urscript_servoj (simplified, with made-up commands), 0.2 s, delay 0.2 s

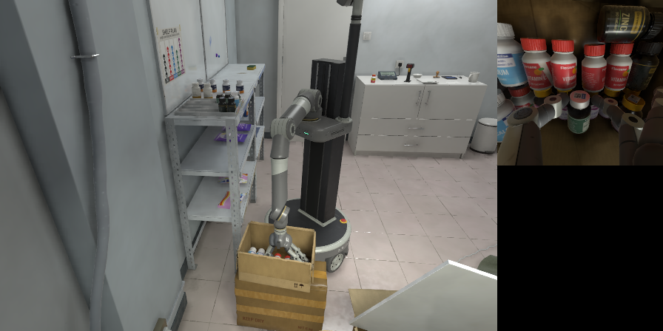R joints -24 91 9 74 -22 8 -88, 541 320 444, 9 16 -98, -62 78 7, 40, tips 0 -32 176, 30 125 157, 0 31 178, -30 125 157. Torso joints 740. Base. Camera 1325 1140 1577, -53 -72 -46, -80 60 -3
servoj([-0.4215, 1.5866, 0.1574, 1.2872, -0.3783, 0.1457, -1.5324])
rq_move(188)
set_thumb([0.000, -0.032, 0.176])
set_index([0.030, 0.125, 0.157])
set_middle([0.000, 0.031, 0.178])
set_ring([-0.030, 0.125, 0.157])
set_torso([0.740])
set_base([0.000, 0.000, 0.0000])

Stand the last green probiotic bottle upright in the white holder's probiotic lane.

servoj([-0.4227, 1.5908, 0.1565, 1.2846, -0.3775, 0.1421, -1.5304])
rq_move(203)
set_thumb([0.000, -0.028, 0.176])
set_middle([0.000, 0.026, 0.178])
set_base([0.000, 0.000, 0.0001])
